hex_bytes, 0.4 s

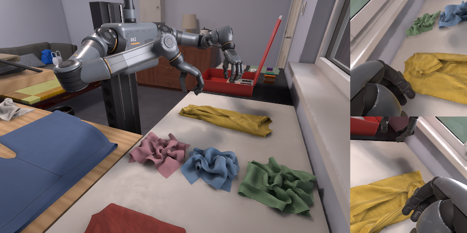R 67 290 794, 1 100 1, 100 -1 1, 31, tips 17 24 123, 26 71 125, 6 71 125, -15 71 121. L 273 277 943, -2 100 0, -40 0 92, 31, tips 17 -23 124, 26 -70 124, 6 -71 125, -15 -71 121. Base. Camera 1199, 0 47 88, 100 0 0

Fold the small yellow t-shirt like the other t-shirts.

7126F47F87FA7F68B1AE580080080080080080080080080080080080092B6DF8008067F08A2ADE800800800800800800800800800800800800800800896
